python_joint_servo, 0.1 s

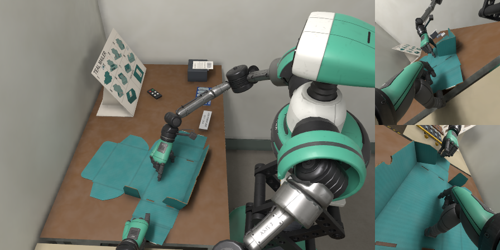R joints 56 30 -75 77 83 -47 -38, 500 -18 15, 0 2 -100, 29 96 2, 65, tips 17 -10 122, 16 97 126, 6 44 75, -10 40 66, -21 39 60. L joints 50 44 -59 49 128 -76 -106, 496 263 20, 2 -35 -94, -3 94 -35, 25, tips 17 -20 106, 16 -75 108, 6 -44 75, -10 -40 66, -21 -39 60. Torso joints 316. Base. Camera 238 693 1028, 16 -69 -71, -98 -20 -2
right.servo_j([0.984, 0.515, -1.303, 1.348, 1.446, -0.814, -0.665])
right.gripper.move(0.065)
right.move_thumb(0.017, -0.010, 0.122)
right.move_index(0.016, 0.097, 0.126)
right.move_middle(0.006, 0.044, 0.075)
right.move_ring(-0.010, 0.040, 0.066)
right.move_little(-0.021, 0.039, 0.060)
left.servo_j([0.866, 0.770, -1.030, 0.863, 2.232, -1.334, -1.858])
left.gripper.move(0.025)
left.move_thumb(0.017, -0.020, 0.106)
left.move_index(0.016, -0.075, 0.108)
left.move_middle(0.006, -0.044, 0.075)
left.move_ring(-0.010, -0.040, 0.066)
left.move_little(-0.021, -0.039, 0.060)
torso.move(0.316)
base.move(0.000, 0.000, 0.000)

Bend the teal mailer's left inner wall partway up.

right.servo_j([0.980, 0.506, -1.310, 1.330, 1.443, -0.817, -0.669])
right.gripper.move(0.062)
right.move_thumb(0.018, -0.008, 0.123)
right.move_index(0.016, 0.094, 0.127)
right.move_little(-0.022, 0.039, 0.060)
left.servo_j([0.871, 0.790, -1.041, 0.934, 2.210, -1.299, -1.801])
left.gripper.move(0.024)
left.move_thumb(0.017, -0.020, 0.107)
left.move_ring(-0.010, -0.040, 0.065)
